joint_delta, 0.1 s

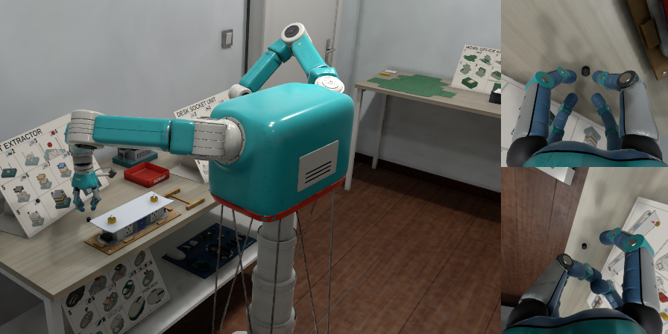R joints 110 57 -123 122 98 -48 94, 376 -222 146, 0 0 -100, 94 -34 0, 0, tips 0 18 98, 33 0 123, 0 19 87, -33 0 123. L joints 80 54 -103 75 -78 59 -133, 531 342 59, 0 0 -100, -97 -25 0, 31, tips 0 22 123, 22 0 123, 0 -22 123, -23 0 123. Torso joints 486. Base. Camera -849 1152 912, 59 -70 -41, -75 -66 4

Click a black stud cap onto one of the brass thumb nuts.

R500500500499500500499500t500504491i500500500m500500504r500500500 L489491499489497492502501t500500500i500500500m500500500r500500500 B500500500
